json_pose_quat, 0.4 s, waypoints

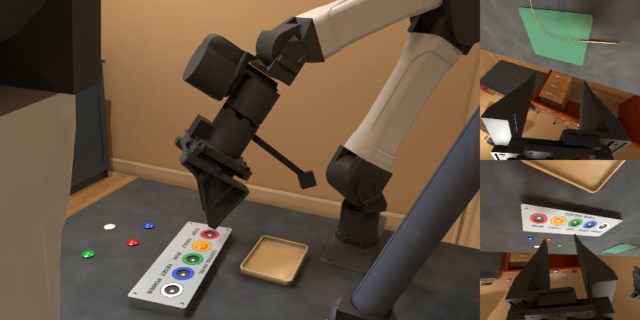R 241 -142 867, 41 33 -85, -64 77 -1, 45. L 344 343 911, 41 -35 -84, 18 94 -30, 75. Camera -31 337 1150, 41 -85 -34, -89 -45 4
{"right": {"position": [0.241, -0.142, 0.867], "rotation": [0.258, -0.328, 0.904, 0.089], "gripper": 0.045}, "left": {"position": [0.344, 0.343, 0.911], "rotation": [0.226, 0.056, 0.958, -0.167], "gripper": 0.075}}

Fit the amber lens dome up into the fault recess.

{"right": {"position": [0.228, -0.153, 0.892], "rotation": [0.251, -0.328, 0.907, 0.086]}}
